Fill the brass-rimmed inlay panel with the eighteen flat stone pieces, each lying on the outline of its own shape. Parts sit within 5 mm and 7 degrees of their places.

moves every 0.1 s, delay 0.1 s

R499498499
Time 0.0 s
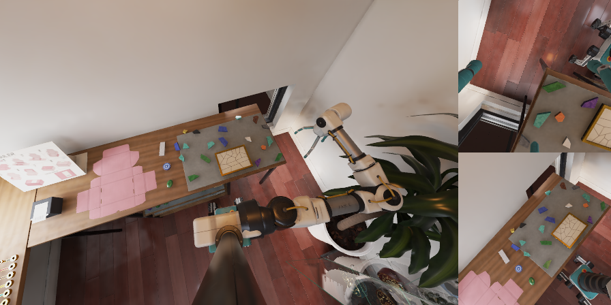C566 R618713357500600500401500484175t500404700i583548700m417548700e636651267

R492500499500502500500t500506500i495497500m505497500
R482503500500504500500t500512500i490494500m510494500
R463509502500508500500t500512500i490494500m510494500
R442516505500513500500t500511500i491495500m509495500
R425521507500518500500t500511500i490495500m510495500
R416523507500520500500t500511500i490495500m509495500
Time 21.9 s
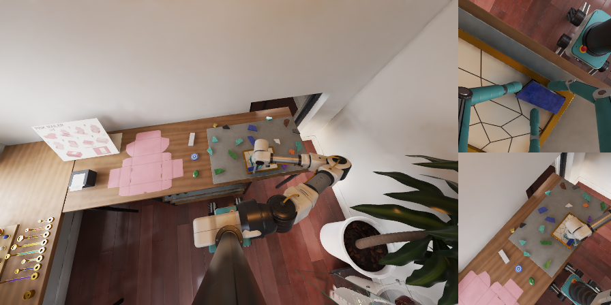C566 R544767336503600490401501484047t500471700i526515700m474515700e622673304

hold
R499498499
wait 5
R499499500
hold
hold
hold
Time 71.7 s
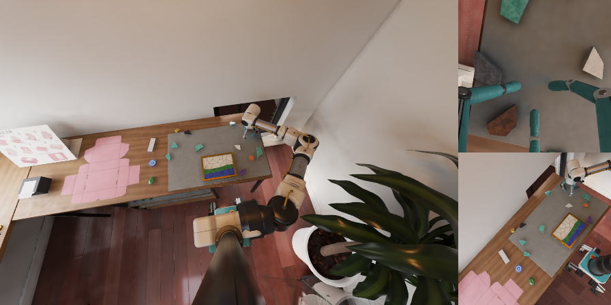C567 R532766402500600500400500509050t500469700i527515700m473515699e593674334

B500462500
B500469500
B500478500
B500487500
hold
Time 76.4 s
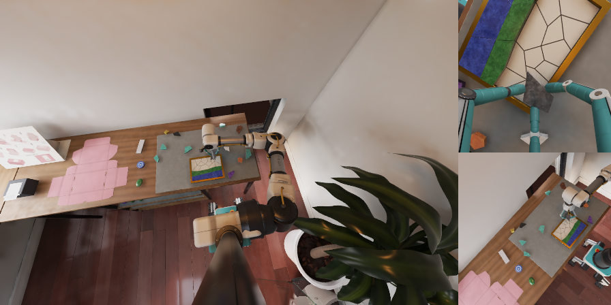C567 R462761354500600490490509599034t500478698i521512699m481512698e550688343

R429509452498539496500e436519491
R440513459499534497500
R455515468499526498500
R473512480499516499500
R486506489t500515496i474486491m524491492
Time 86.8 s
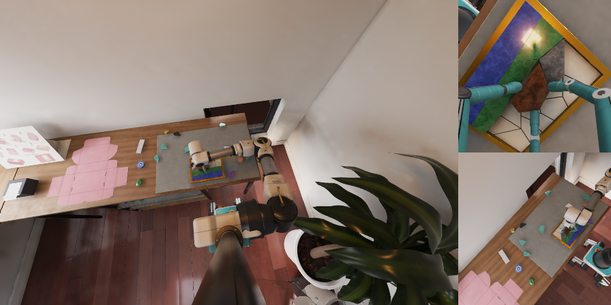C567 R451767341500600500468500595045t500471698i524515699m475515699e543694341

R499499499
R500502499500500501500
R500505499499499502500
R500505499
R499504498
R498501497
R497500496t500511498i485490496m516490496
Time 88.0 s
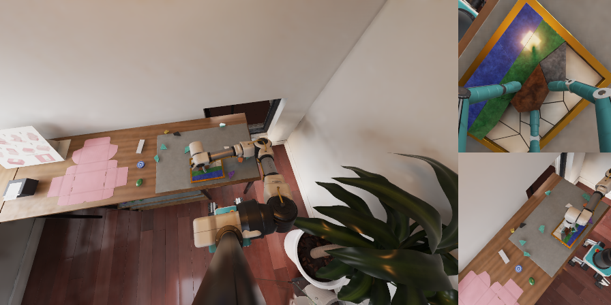C567 R450769340498600499467500594049t500469699i526515699m473516699e543696341

Ri502502500
Rt500499500i502502500
Ri502501500
Ri502501500
R499498499
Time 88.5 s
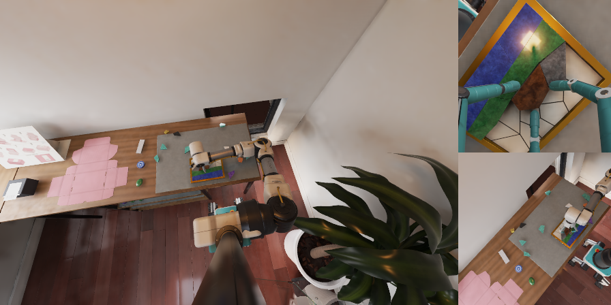C567 R450769340498600499467500594053t500468699i528517699m472516699e543696341

R499489498
R499481498e501489505
R499481499t500499500m499501500
hold
R500494499t500498500
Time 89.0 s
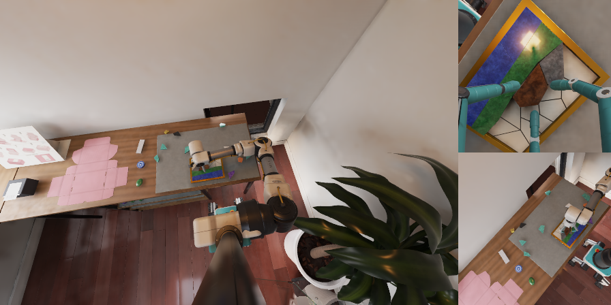C567 R450765340498600499467500594054t500467699i529518699m471517699e543693342

Rm499500500
Rt500499501i501500500
hold
R500498500t500502500i498498500m502499500
R506495505501495500500t500505500i496497500m504498500
R514492513501489500500t500505500
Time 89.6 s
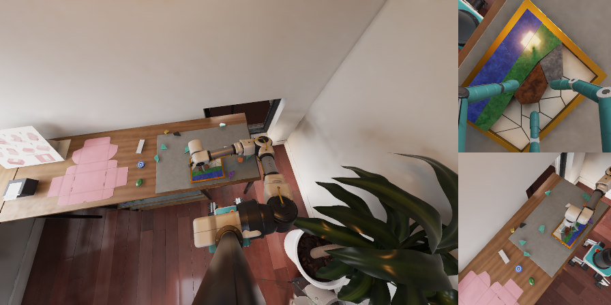C567 R450764340498600499467500594054t500467699i529517699m471517699e543692342

R529492526501478500500t500504500i496498500m504498500
R543495537501469499500
R552497546501462499500t500508498i490494498m510494498
R557498550501459499500t500502500i498499500m502499500
R558498551500458499500t500507499i492495498m508495498
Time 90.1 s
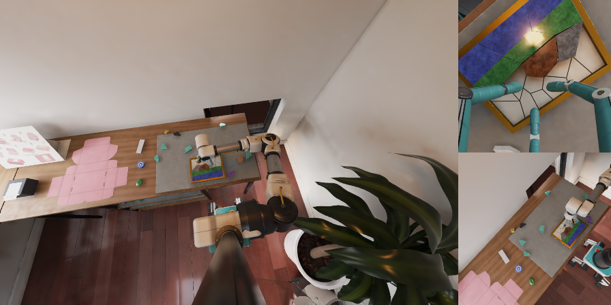C567 R463762352498600500438499578035t500476698i520512698m480512698e558686343

R558499551501457499500t500497501i504502501m496502501e545476498
R558504551501457499500i504502501
R556510550501458499500
R548516542500464499500
R537518532501472499500
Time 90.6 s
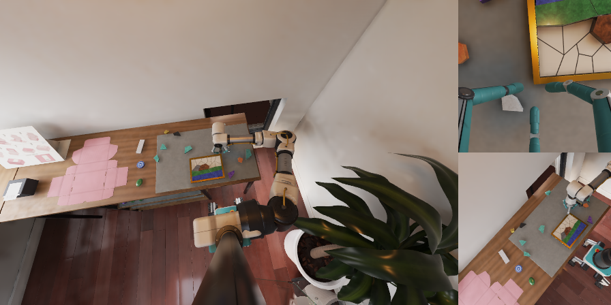C567 R485764372499600500406499533041t500473699i523513699m477513699e573679342

R522513519501482499500
R511507509
hold
hold
hold
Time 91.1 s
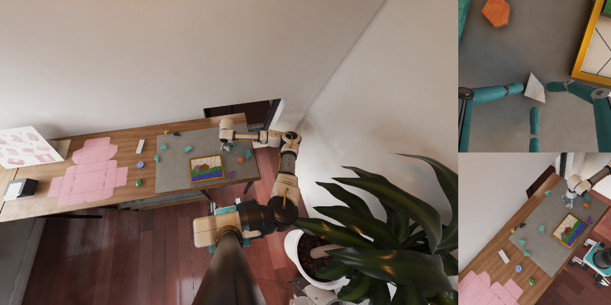C567 R493768378500600500401500513041t500473699i523513699m477513699e575679340

hold
R498507499
R497514499500499500500t500502500i498499500m501499500
R497518499t500504499i495497499m505497499
R498516499t500501500i499499500m501499500
R499510499t500504500i496498500m503498500
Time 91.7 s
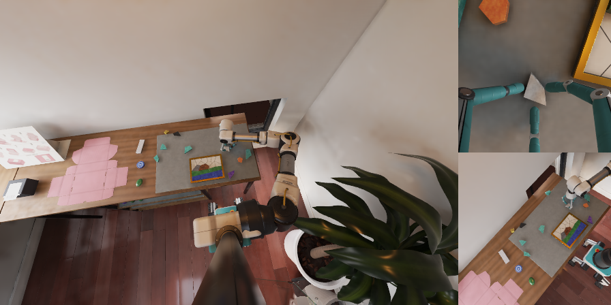C567 R493772379500600500401500513035t500476699i520512699m480512699e574681340

Rt500503501m503499501
Rt500504501
Rt500504500i501500500m504498500
Rt500505498i493496498m506496498
Rt500511496i485491495m514492495
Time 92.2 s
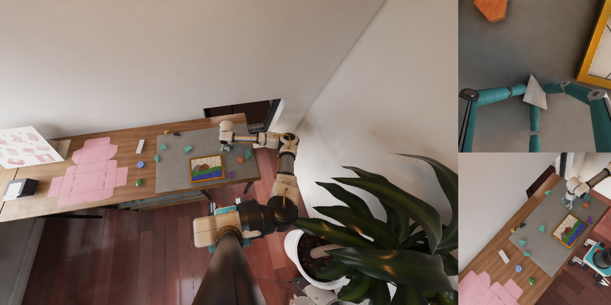C567 R493774379500600500401500512030t500479700i519511699m482510700e574682340

Ri484491495
R499498499
R499490499
R498481498
R491473494499496500500m514494495e498485505
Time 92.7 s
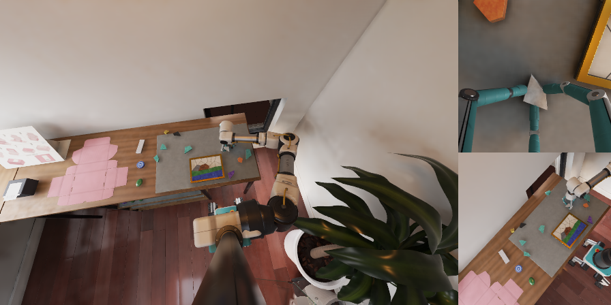C567 R493773379500600500401500512027t500481699i518510699m482509699e574681340

R481470488498491499500
R465471478497482499500
R449476469496474499500
R439483462495468500500
R434490459494466501500
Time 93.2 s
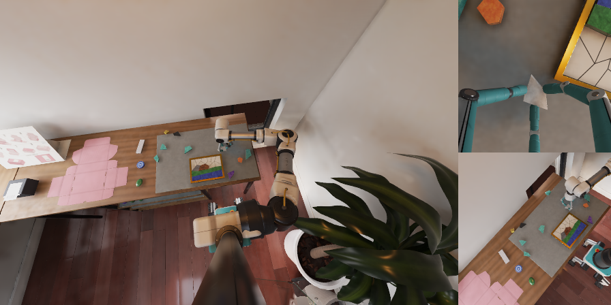C567 R482764372501600497400500494027t500481699i518510699m483510699e565677344

R433496458494465501500
R433499458494465502500e442501506
R432502458494465502500
R435505459495466503500
R444509465495471503500
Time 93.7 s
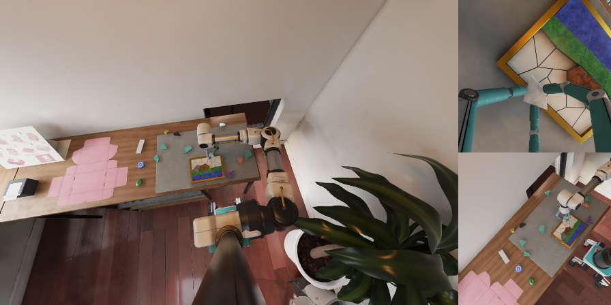C567 R457763357502599490414497450027t500481699i518510699m483510699e542678347

R457513473496478503500
R474511483498487502500
R487506491499493501500
Rm514495496
hold
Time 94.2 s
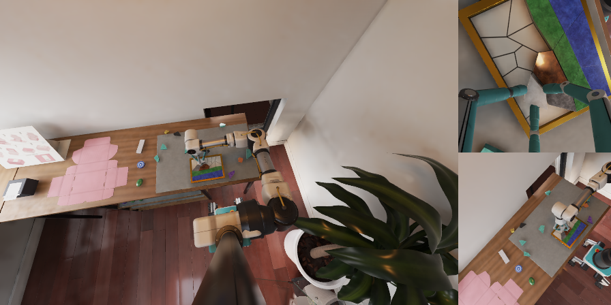C567 R444767348502599486428492431027t500481699i518510699m483510699e533681345

hold
hold
R498501498504501498500
R498503497508502496500
R497504496511503495500i484492494
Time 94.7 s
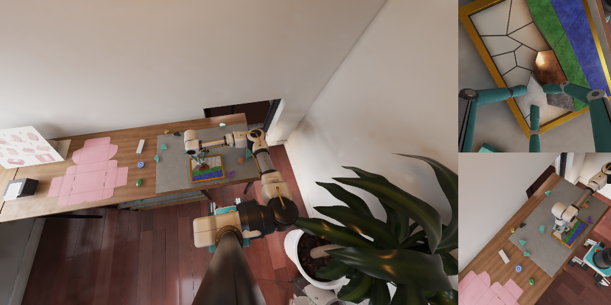C567 R444767348504599489428495431027t500481699i518510699m483510699e531681345

R497505495511503494500
R497504496508502495500
R498504497505501497500
R498503498
R498502497
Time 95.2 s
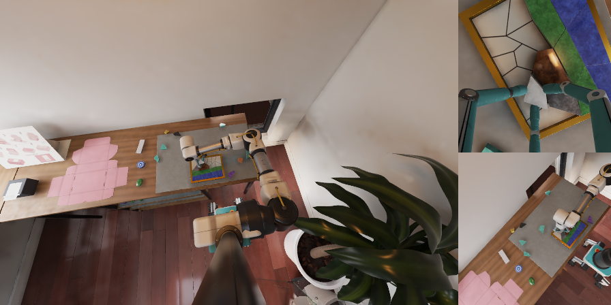C567 R444769348509600499426506433027t500481699i518510699m483510699e528680345

R498501497498500499500
R498500499495500499500
R498501501492500498500
R499501502491500499500
R499501500491500499500
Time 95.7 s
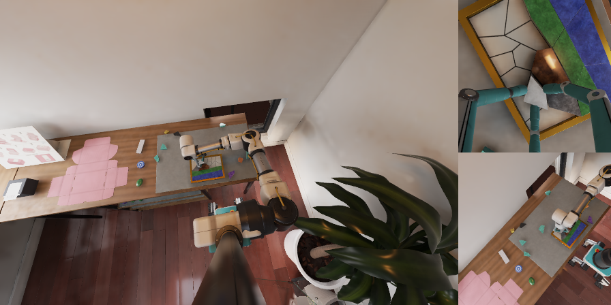C567 R443770348511599492426503432027t500481699i518510699m483510699e526681344

R499501499492500499500t500506498i488494496m511496496
Rt500502500i496498499m504499499
Rt500499500i501500500m499500500
Rt500499500i501501500m499501500
Rt500498500i501501500m498501500
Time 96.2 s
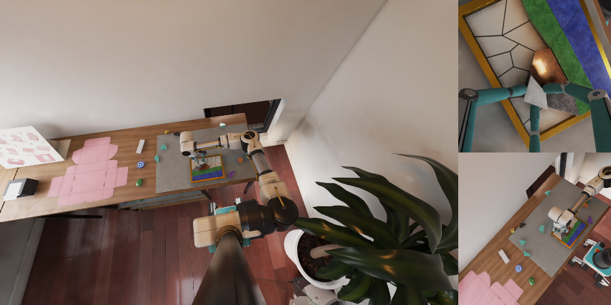C567 R443770347511598485426498432031t500479699i520511699m481511699e525682344

Rt500498500i502501500m498501500
Rt500498500i502501500m498501500
Rm499501500
Rt500498500m499501500
Rm499501500
R500498499t500498500
R500490499
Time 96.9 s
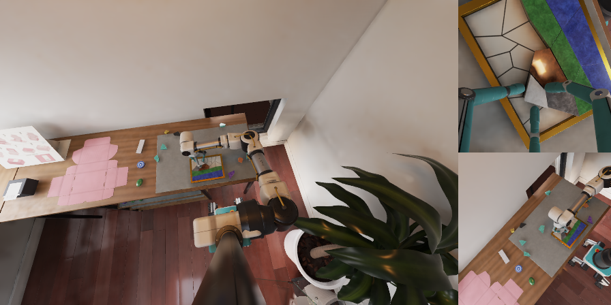C567 R443770347511598485426498432037t500475699i522512699m478513699e525682344

R500481499
R499481499e501488504
hold
hold
hold
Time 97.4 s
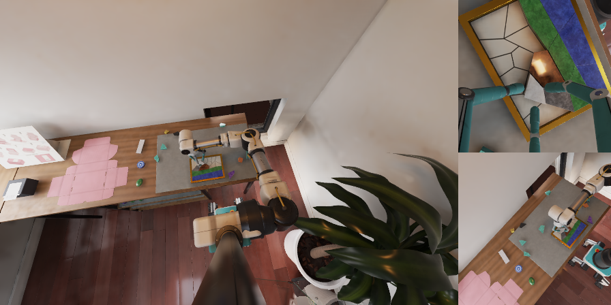C567 R443765347511598485426498432038t500475699i522512699m478513699e525678345

hold
R509493495500496501500t500496500i503502500m497502500
R520488491500491502500
R540488483501483504500
R557491477502476506500m499500500
R569495472503470507500
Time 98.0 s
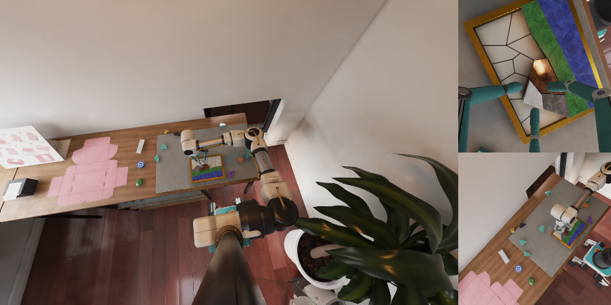C567 R451763345510599487434497425045t500471699i525514699m475515699e537677347

R575497469503467508500
R577499468503466507500e584493493
R577501467503466506500
R576505467504466505500
R573511467504467505500
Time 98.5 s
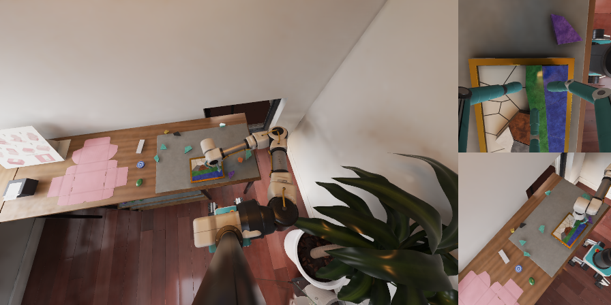C567 R478762334504600495472497404045t500471699i525514699m475514699e568675344

R562516472503472504500
R547517478502479503500
R528513486502487501500
hold
R504503496
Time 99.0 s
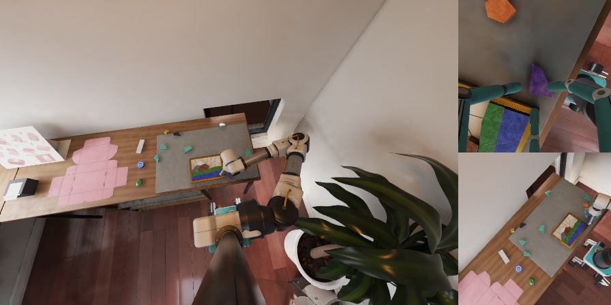C566 R497768326500600500503500400045t500471699i525514699m475514699e586677336

hold
hold
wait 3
R500500500
hold
hold
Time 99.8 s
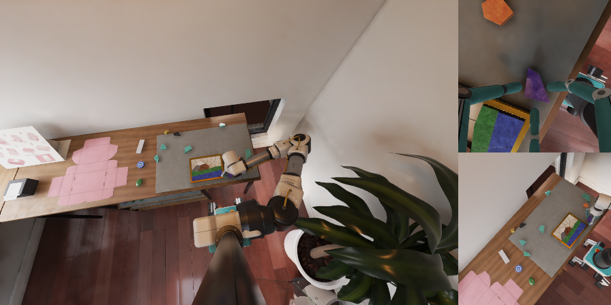C566 R498769326500600500504500400045t500471699i525514699m475514699e587677336

hold
hold
R498506499
R498513499500499500500t500502500i498499500m502499500
R498517499i497498499m504498499
R499515499t500507499i491495498m510494498
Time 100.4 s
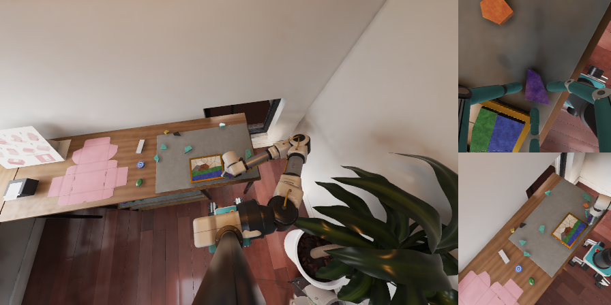C566 R498772326500600500505500400042t500472699i523513699m477513699e586678336

R499510499t500503500i497498500m503498500
Rt500503501i498499501m502499501
Rt500502501i503502501m498502501
Rt500504500
Rt500505500
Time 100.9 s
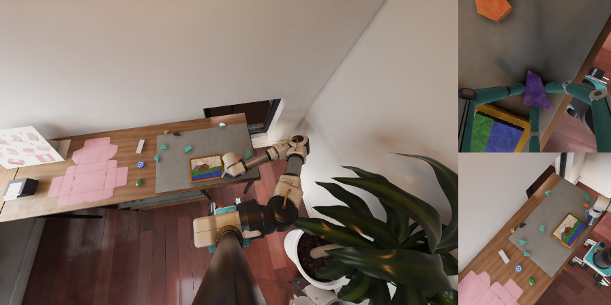C567 R498775326500600500505500400036t500478699i522513699m479512699e586680335

Rt500505498i491495498m509495498
Rt500510497i483490495m517490495
R499498499t500514494i477486492m522487492
R499490499t500514495i479488493m520490493
R499481499500502500500
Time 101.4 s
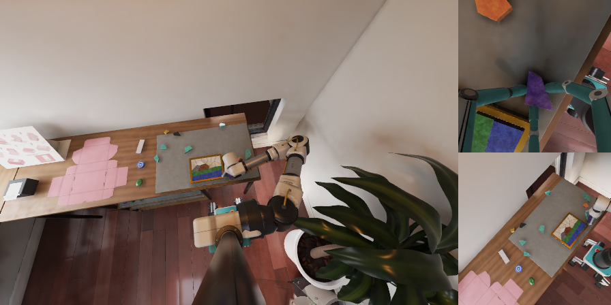C567 R498774326500600500505500400030t500481698i521512699m482509699e586680335

R496473501500508500500i479487492
R493470502499517500500
R488474505498531499500
R483479508498545499500e491496506
R480487510498555498500
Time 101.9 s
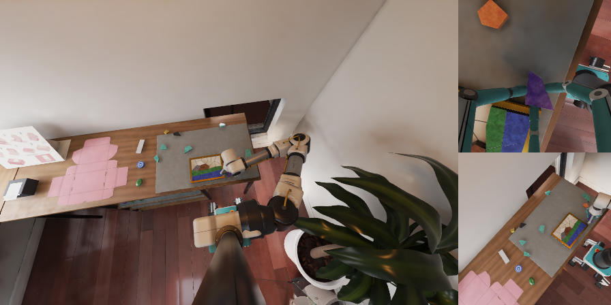C566 R495765327500600499479499402030t500481698i521512699m482510699e585677337

R478492511498560498500
R478496511498561498500
R478498511498562498500
R478499511498562497500
R478499511498563497500
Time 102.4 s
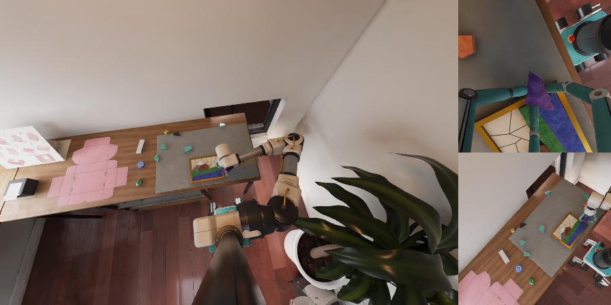C567 R488763332501600496415498447030t500481698i521512699m482510699e578681339

R478499511498563496500e482512503
R478499511498563496500t500512497i479486492e482512502
R478499511498562495500e480510503
R477499511499562495500
R478499512499562494500
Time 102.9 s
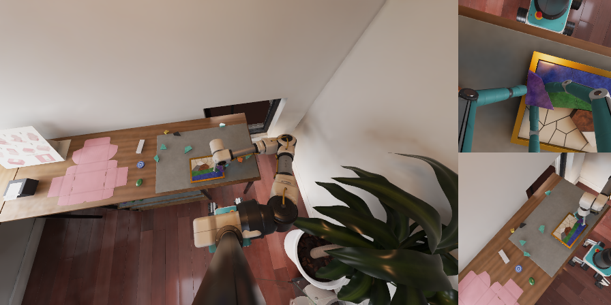C567 R480763336501600492404504527030t500481698i521511699m482509699e570686340

R478499511499562494500
R478499511499562494500
R478499511499562493500
R477499511499563493500e479510500
R478500511499561493500
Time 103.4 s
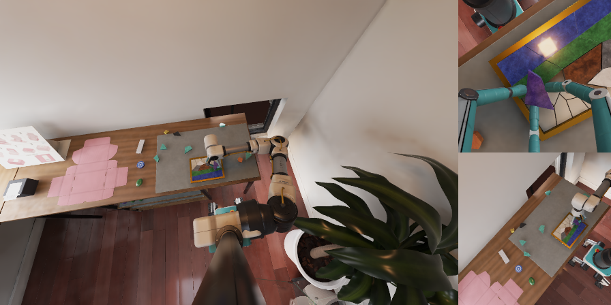C567 R472763341502599488455511588030t500481698i521511699m482509699e561691340

R482505509499551494500
R486509506500539495500
R492509503500524497500
R495506501
hold
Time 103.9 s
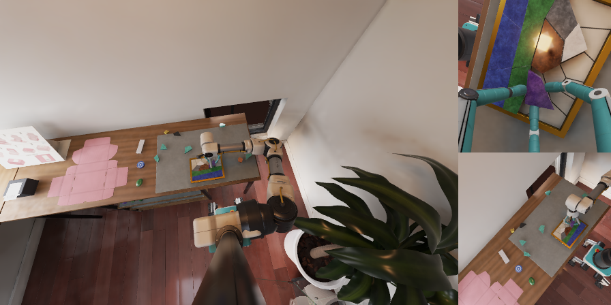C567 R467766344502599486504514599030t500481698i521511699m482509699e556695340

R499500500500502500500
hold
hold
R500501497501502499500
R500503496502503499500
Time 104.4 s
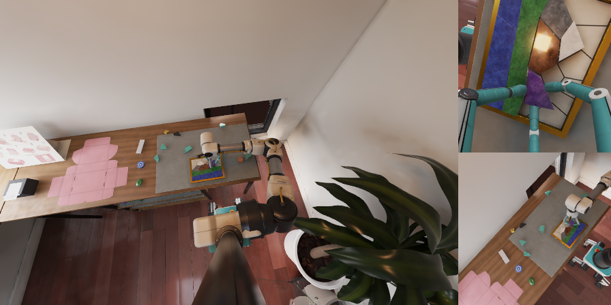C567 R467767344502599486506514599030t500481698i521511699m482509699e556695340

R500505496502503499500
R500506497501502499500
R500507498
R500507499
R499505499
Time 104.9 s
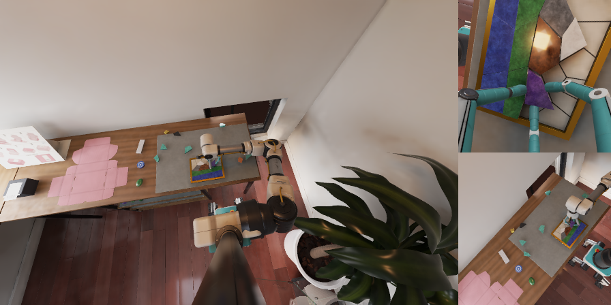C567 R467769343503599487509512599030t500481698i521511699m482509699e556697339

R498503498
R497501497
R497500496t500509497i484489494m514493495
Rt500503499i494496498m505498498
R498499497t500499500i500501500m499500500
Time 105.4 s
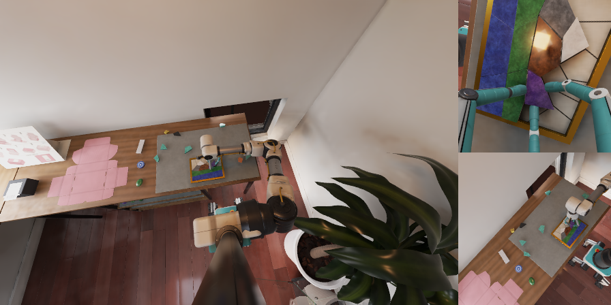C567 R467770343503599488509512599031t500480698i522511699m482509699e556697339

Rt500499500i501501500m499501500
Rt500498500i501501500m499501500
Rt500498500i502501500m498501500
R499499499t500498500i502501500m498501500
Rt500497500i501501500m497502500
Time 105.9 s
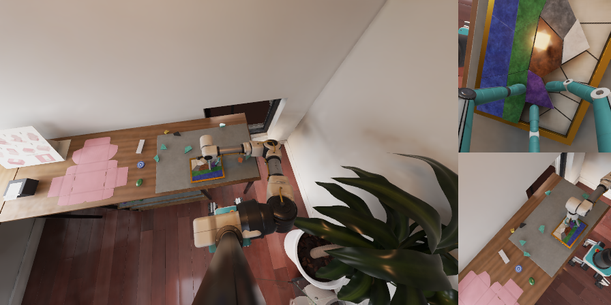C567 R466770342503599488509512599038t500477698i525513699m479511699e555697339

Rt500497501i499500500m497502500
Rt500497501i499500500
R499498499
R499489499t500499500
R499481499
R499481499
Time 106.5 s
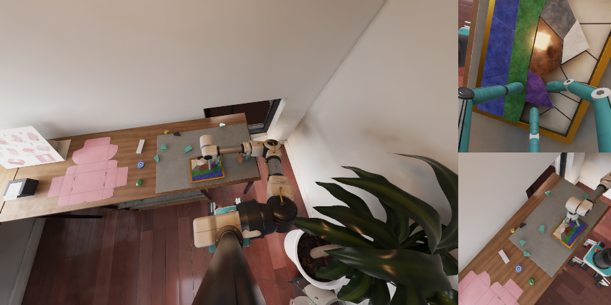C567 R466768342502599487509512599042t500473699i524513699m476513699e555696339

R500487499m500501500
hold
hold
hold
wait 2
R508493502501499500500t500496500i502502500m497501500
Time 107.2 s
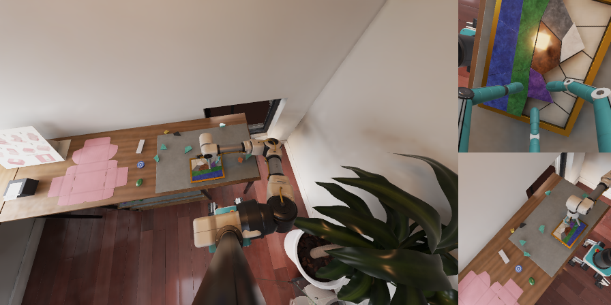C567 R466765343503599488509512599042t500473699i524513699m476514699e556695340

R519488506501498500500t500494500i505503500m495503500
R539487512502496501500
R556491518503493501500e556486493
R568495522504492502500e567484488
R574497523504491501500e570482483
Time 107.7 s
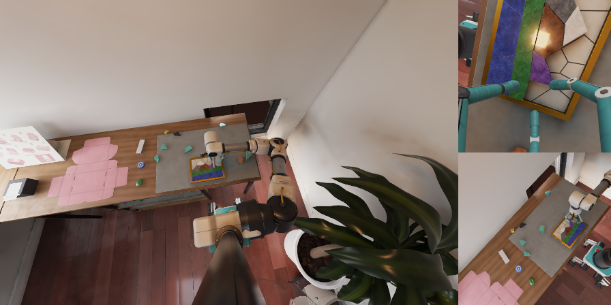C567 R479762347502599490504510599054t500467699i529516699m472517699e570691338

R575498523504491501500e569482478
R575499523503491501500
R575501524504491501500
R576503524504491501500
R576508524504491501500
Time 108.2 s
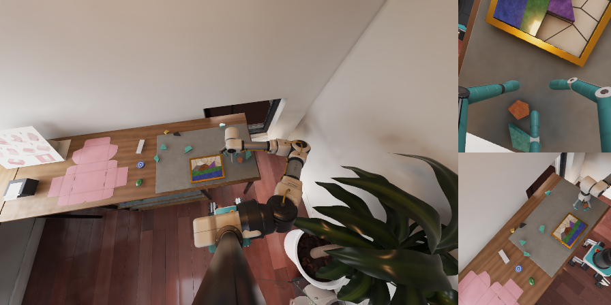C567 R507762356501600495492505600054t500467699i529516699m471517699e595685328

R574512523504491500500
R562516519503492500500
R548517515503494500500
R528513509
R514507504
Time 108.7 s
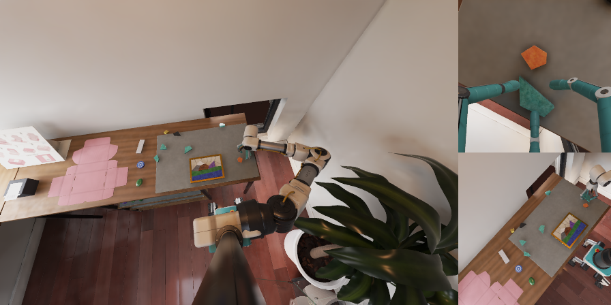C567 R531768365500600499482501598054t500467699i529516699m471517699e609682317

hold
hold
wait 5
R498498498
hold
hold
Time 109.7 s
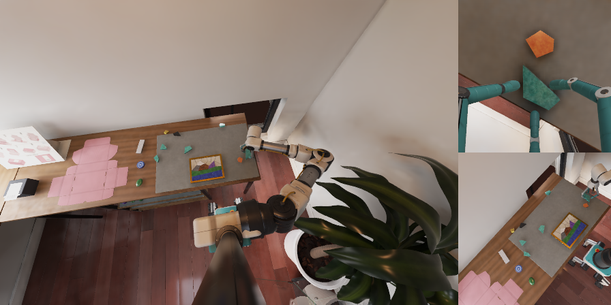C567 R533769365500600500481500598054t500467699i529516699m471517699e609682316

R499499499
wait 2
R500507499e501499500
R501513499t500502500i498499500m502499500
R502517499t500504499i494497499m505497499
R501515499t500502500i498499500m501499500
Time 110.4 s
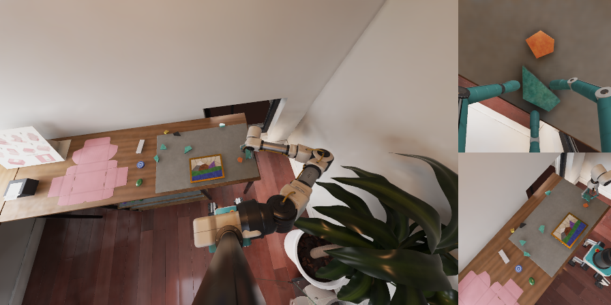C566 R534771365500600500481500598052t500468699i528516699m472516699e609682317

Rt500504500i496498500m503498500
R500505499i497498501m503498501
Rt500504500i496498500
Rt500504500i499500500m500500501
Ri494497498m505498498
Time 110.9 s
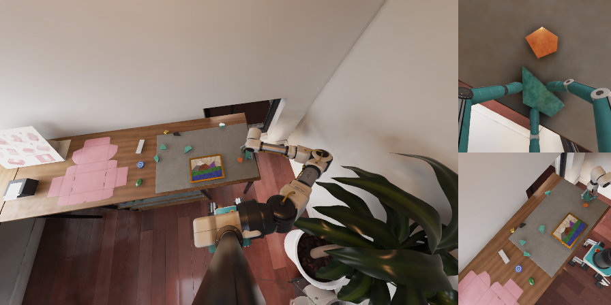C566 R534774365500600500481500598042t500474699i524514700m475514700e609683316

Rt500509497i485491495m515492495
R499499499t500516495i476486491m524487491
R499497499t500517494i474485491m525487491
R499490499t500516495
R497481498m524489492
R488473497i474485491
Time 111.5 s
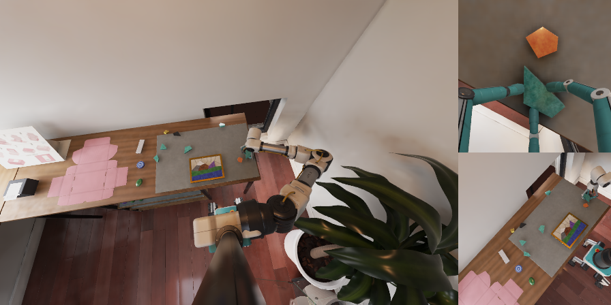C567 R534773365500600500481500598037t500477698i523513699m478512698e609682316

R476469494500499500500
R453470489500497500500
R434474486500496499500m525490492
R420480483500495499500e450508538
R414485481500495499500
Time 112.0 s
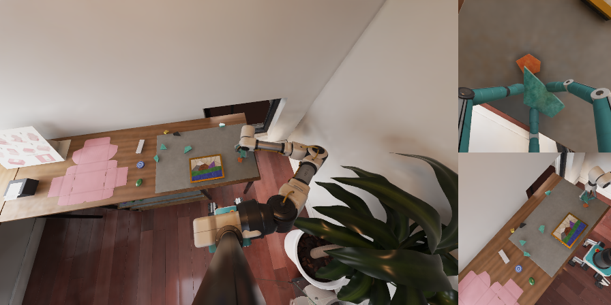C567 R517763362500600500478500598037t500477698i523513699m478512699e599683325

R412490481500495500500
R412494481500495500500
R412497480500495501500
R412498480500495501500t500514496i473487491m525491492
R411498480500495501500e423509520
